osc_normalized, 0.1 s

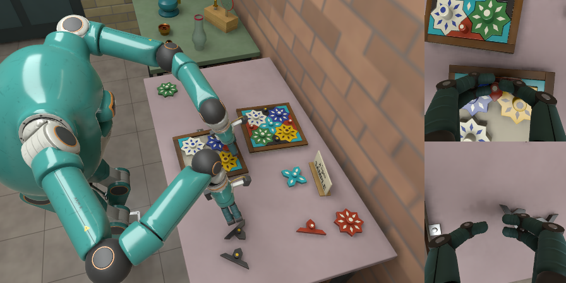R 516 -355 885, 32 -9 -94, 8 -99 12, 22, tips 0 -20 129, 12 19 130, -12 19 130. L 558 -107 880, 33 20 -92, 16 -98 -15, 7, tips 0 14 130, 12 -8 129, -12 -13 131. Camera 386 -784 1742, 9 63 -77, 99 -14 1

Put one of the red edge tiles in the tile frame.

[0.000, 0.000, 0.000, 0.000, 0.000, 0.000, 0.66, 0.000, 0.000, 0.000, 0.000, 0.000, 0.000, 0.000, 0.000, 0.000, -0.006, 0.000, -0.007, -0.014, 0.001, -0.029, 1.00, 0.000, 0.000, 0.000, 0.000, 0.000, 0.000, 0.000, 0.000, 0.000]
